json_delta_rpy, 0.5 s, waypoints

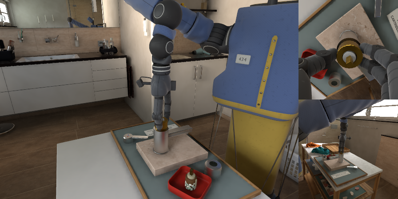R 607 -152 911, -1 0 -100, -86 -50 1, 38, tips 0 -30 175, 15 30 178, -15 30 178. Camera 1077 259 1231, -66 -66 -35, -70 71 -1

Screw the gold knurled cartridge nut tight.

{"arm": {"position": {"x": -0.2, "y": -2.0, "z": -0.5}, "rotation": {"roll": -0.5, "pitch": -0.4, "yaw": -55.8}, "grip": 0.15, "thumb": {"thumb_x": 0.0, "thumb_y": 30.8, "thumb_z": -12.9}, "index": {"index_x": 0.0, "index_y": -25.8, "index_z": -8.4}, "middle": {"middle_x": 0.0, "middle_y": -25.7, "middle_z": -8.4}}}
